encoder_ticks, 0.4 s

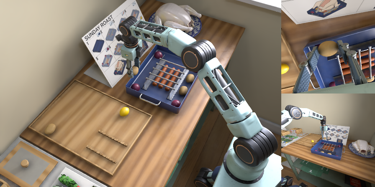R joints 25 54 12 53 -16 73 -15, 646 -244 105, 0 -9 -100, 2 -100 9, 54. Torso joints 352. Base. Camera 130 609 1148, 31 -55 -78, -87 -49 0
2335,2664,2190,2653,1871,2873,1882,54,352,0,0,2048

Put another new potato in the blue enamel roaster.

2390,2690,2180,2664,1871,2829,1828,49,352,0,0,2048
